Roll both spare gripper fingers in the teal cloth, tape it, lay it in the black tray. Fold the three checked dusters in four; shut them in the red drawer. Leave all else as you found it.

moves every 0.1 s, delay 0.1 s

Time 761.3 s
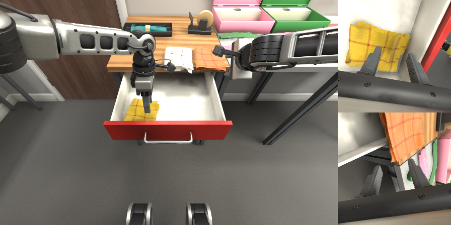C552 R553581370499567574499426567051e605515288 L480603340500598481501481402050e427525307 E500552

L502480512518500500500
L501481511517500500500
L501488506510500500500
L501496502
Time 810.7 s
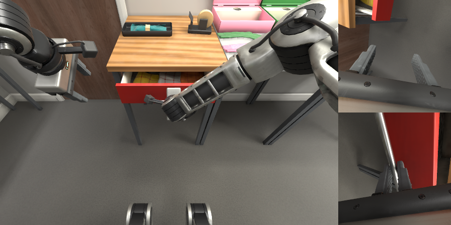C552 R503616359499567574499426567012e553527309 L439572331500590543501543410070e380508269 E500552

R499499516
R499499516
R499499516
R499499516
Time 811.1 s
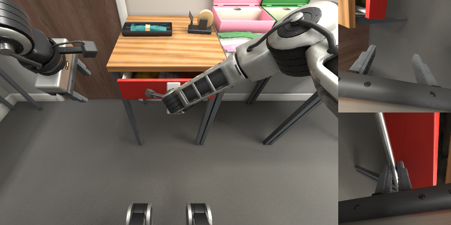C552 R503616366499567574499426567012e552528309 L439572331500590543501543410070e380508269 E500552

R499499516
R499499515
R499499515
R499499512
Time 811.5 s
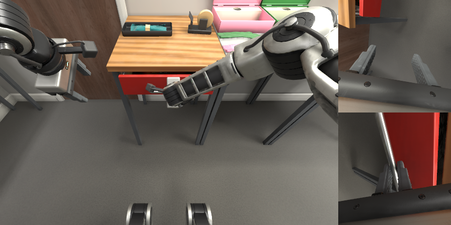C552 R502616372499567574499426567012e551530309 L439572331500590543501543410070e380508269 E500552

hold
hold
hold
R499499500
R499499502
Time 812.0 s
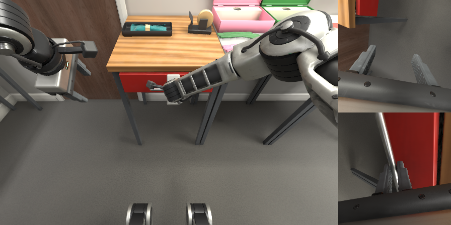C552 R502616375499567574499426567012e550531309 L439572331500591543501543409070e380508269 E500552

R499499503e503505500
R499499504e505508500
R499499504e504507500
R499499504e502505500
